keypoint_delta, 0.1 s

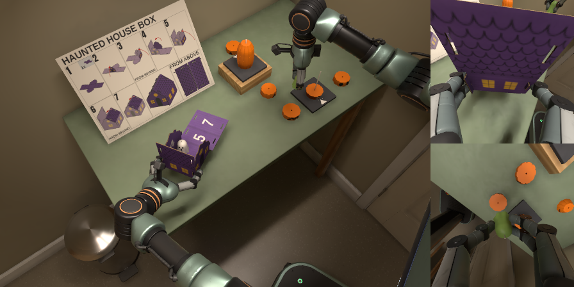R 215 782 667, 8 100 -3, 14 2 99, 22, tips 0 -20 145, 12 19 146, -12 19 146. L -130 824 405, 36 53 77, 92 -6 -39, 93, tips 0 52 146, 12 -58 147, -12 -58 147. Base. Camera 931, -4 86 50, 100 4 0

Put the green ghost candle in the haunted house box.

R445500485499502518499500489t500513495i500489496m500490497 L499501500489498506518498496t500483500i500508501m500519501
